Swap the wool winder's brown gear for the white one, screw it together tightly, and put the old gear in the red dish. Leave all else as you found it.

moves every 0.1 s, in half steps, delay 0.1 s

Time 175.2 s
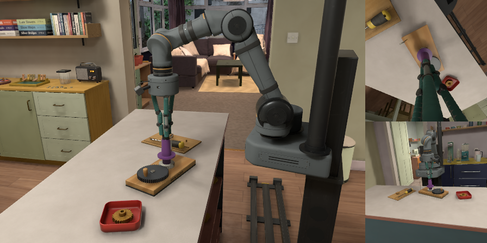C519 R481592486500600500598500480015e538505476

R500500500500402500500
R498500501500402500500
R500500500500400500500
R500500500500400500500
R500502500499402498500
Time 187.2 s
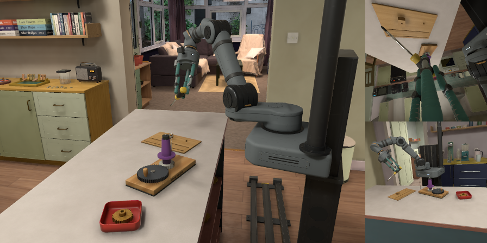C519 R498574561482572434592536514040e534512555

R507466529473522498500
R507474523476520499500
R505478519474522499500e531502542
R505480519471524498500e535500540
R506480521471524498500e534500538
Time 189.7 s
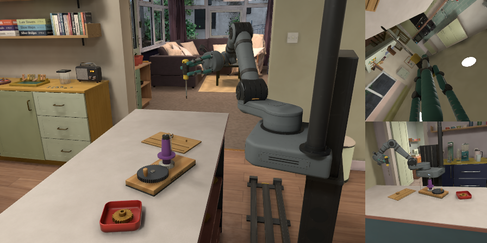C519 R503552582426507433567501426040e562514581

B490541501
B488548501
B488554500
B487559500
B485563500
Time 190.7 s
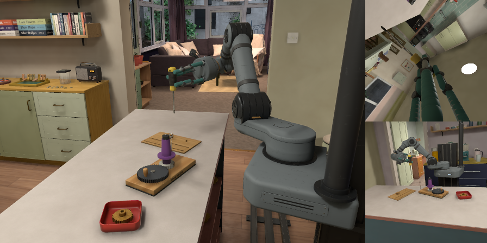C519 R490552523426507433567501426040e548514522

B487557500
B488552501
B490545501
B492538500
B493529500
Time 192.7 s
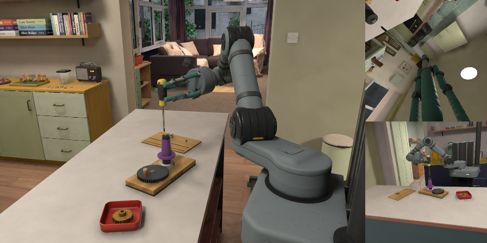C519 R484556486426505433567501426040e541517486

R504512505
R501510502
R500508500
R499508498
R500506500500506500500
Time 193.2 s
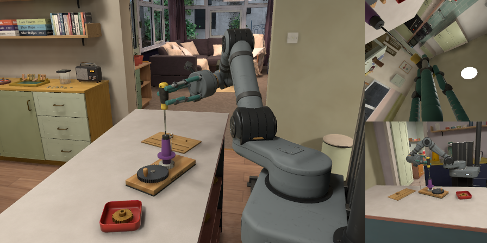C519 R484559486425505434566500425040e542519488

R500502500500512500500
R499502498502514499500
R499502498502512499500
R500502500502512499500
R500502500500514500500
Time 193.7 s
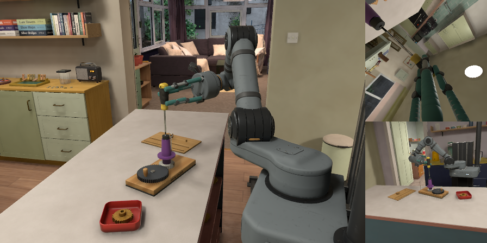C519 R484559486419504442558500419040e543516485

R500502500500514500500
R499502498502514499500
R497502499502520499500
R497504499502528499500
R497504499502530499500
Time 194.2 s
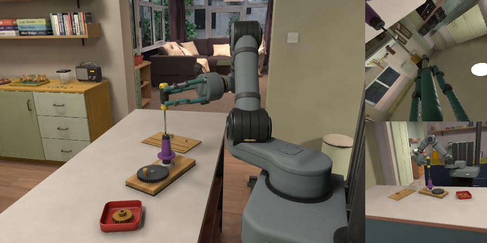C519 R484559485410504456544501410040e545513479

R497504499502530499500
R497504499500530500500
R497504499500532500500
R496504500500532500500
R496504500501530497500
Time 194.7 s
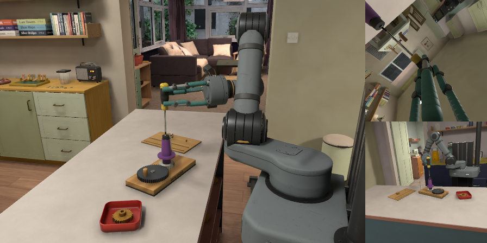C519 R484559485401503484516501401040e548507467

R496504500501530497500e491490443
R496504501500532500500
R496504500502532499500e489490444
R496504501500532500500
R494504502500532500500
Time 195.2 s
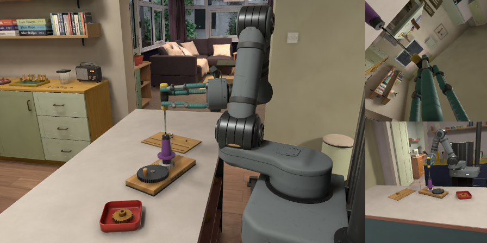C519 R484559484401504512488501401040e546503453

R494504502500534500500
R494504500502534499500
R494502502503534501500
R494502502501534502500
R497502503501530502500
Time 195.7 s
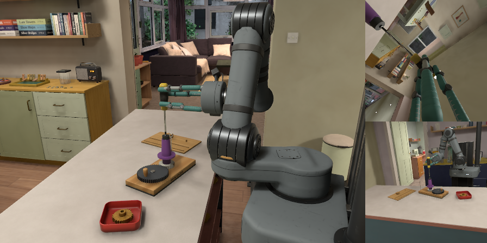C519 R483559484408505539461501408040e540503433

R499502503501514502500e499508464
R500500506499496503500
R500492506
R499482503
R497474499
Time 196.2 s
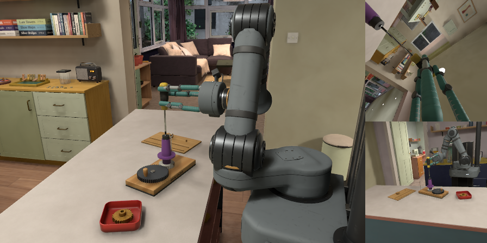C519 R483559485410504544456500410040e538504425

R499478498
R501486502
hold
hold
hold
R500490500
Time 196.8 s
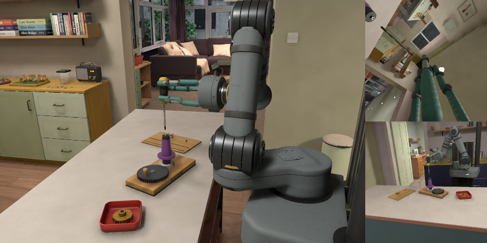C519 R483555484411504545455501411040e537502421

R501480502500498500500
R500482506505492496500
R499490509510486494500
R499500513516480492500
R499506515522476489500
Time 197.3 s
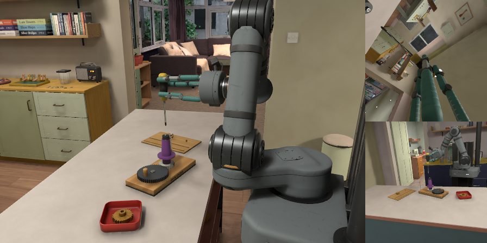C519 R483551485408505540461505408040e536501421

R499512515524474489500
R500514517524476489500
R501514519524476489500
R503514518524474489500
R503516518522474489500
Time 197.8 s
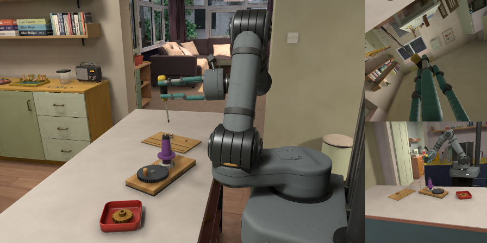C519 R483554490402510518485528405040e540507435

R500516517521474488500
R500516517523476487500
R501516519524476489500
R501516519524474489500
R501516519524474489500
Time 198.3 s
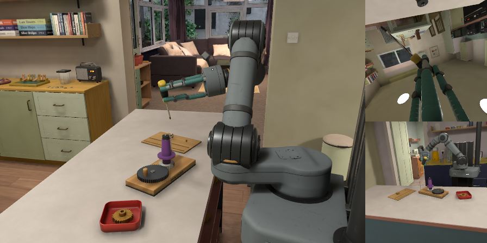C519 R483559495402520496513547413040e540513449

R501516519524474489500
R502516516521474488500
R502518516521474488500
R503518518524476489500
R503520518524476489500
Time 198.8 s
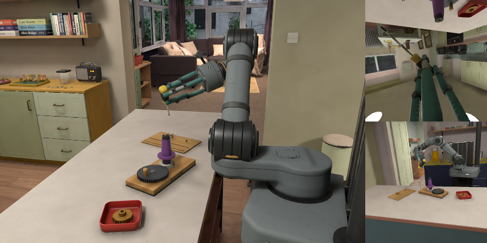C519 R484563499409535477541560431040e538518461

R503520518524474489500
R502522521524474489500
R503526525521474488500e486524542
R504530526521474488500
R502534527524474489500
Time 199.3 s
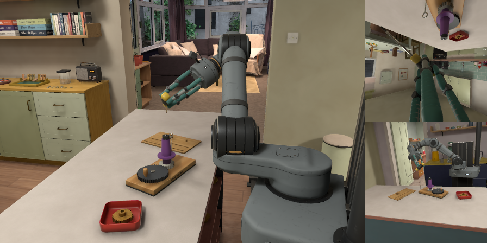C519 R485569505422551465562566458040e535523473

R502534527524476489500
R504534526524476489500
R504534526524474489500
R504536526524474489500
R504536526523474487500
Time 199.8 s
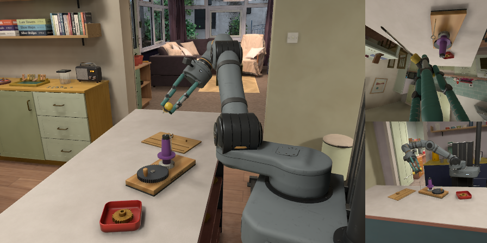C519 R486579512439568459577563489040e531527483

R504536526525474486500
R504534526525474488500
R502534527524474489500
R505534528524474489500
R505536528523474487500
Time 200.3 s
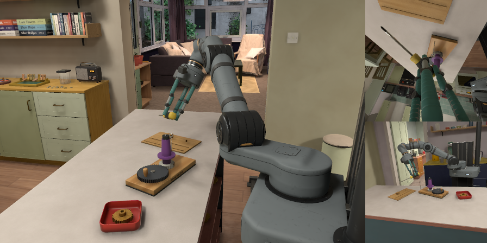C519 R487588519458583462582552522040e526531488

R503534529523474487500
R502534527524474489500
R505536528524474489500
R503534529525474488500
R503532529525474486500
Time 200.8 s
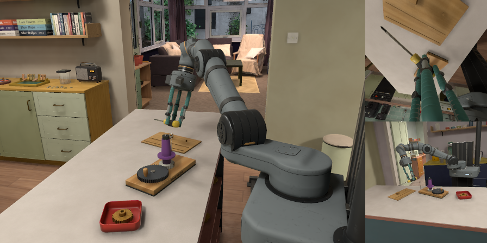C519 R488598527477593472578535552040e520534490

R503534529523472487500
R503534529523472487500e470518484
R503532529524474489500
R501530525524476489500
R502532521522478489500
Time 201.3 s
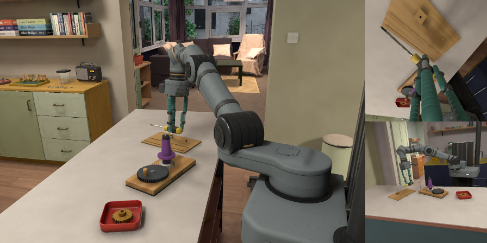C519 R489608535494599489564512575040e512538486

R502536516514486492500
R502542510507494495500
R500546506
R499548503
R500538500
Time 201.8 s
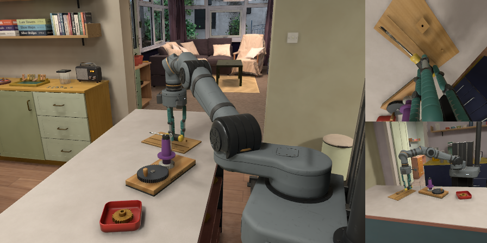C519 R489618538501600499556500583040e508542482

R500524500
R500510500
hold
R500500500500498500500
hold
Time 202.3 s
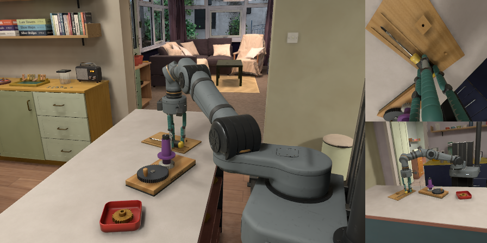C519 R490624538501600500556500583040e507545482

hold
R500500500500500500528
hold
hold
hold
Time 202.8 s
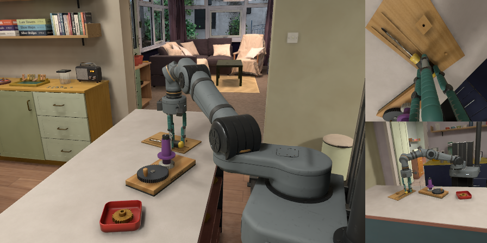C519 R489624538501600500555500583046e507545482

hold
hold
hold
hold
R500486500
R500470500
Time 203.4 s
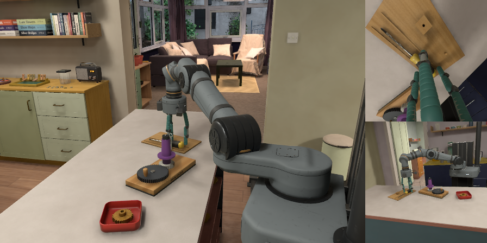C519 R489624538501600500555500583068e507545482

R502446499
R501432497500500500540
R499438498503500503540
R498454501508500505540e505476479
R498460501517500511540e508476454
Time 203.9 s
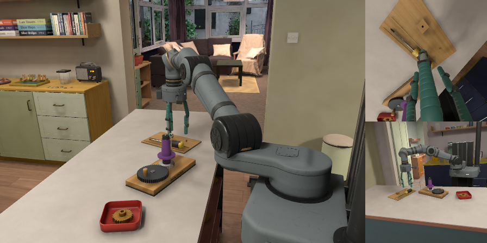C519 R489611538500600501555499583074e509537481

R496458501526498518540e514472432
R496454501530498521538
R499452503532500522500
R500454504532500522500
R500452504531500520500
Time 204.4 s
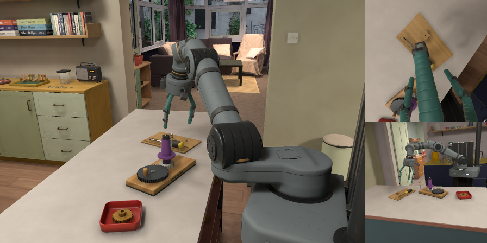C519 R488599539484596524555488582117e513530463

R500452504531500520500
R498452505532500522500
R499452503532500522500
R499450503531502520500
R499450503531500520500
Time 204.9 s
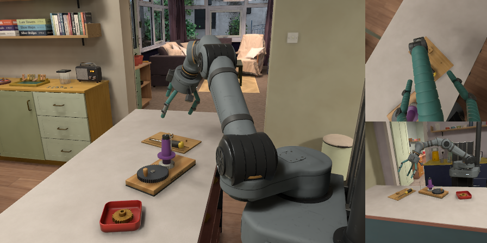C519 R488586540467579551559475577128e522526444

R497454503531500520500
R501466502524500517500
R501476502515500511500
R500488504508500505500
hold
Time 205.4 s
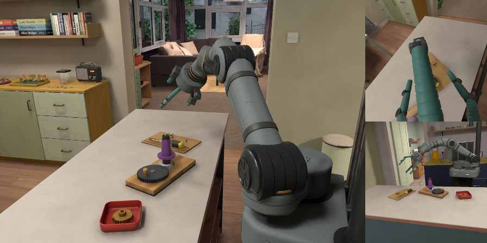C519 R488576541456559568564467570128e530527432

hold
R499500498
hold
hold
hold
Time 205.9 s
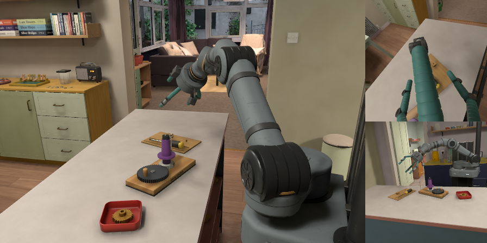C519 R488575541456558569564466569128e530527432

hold
hold
hold
hold
hold
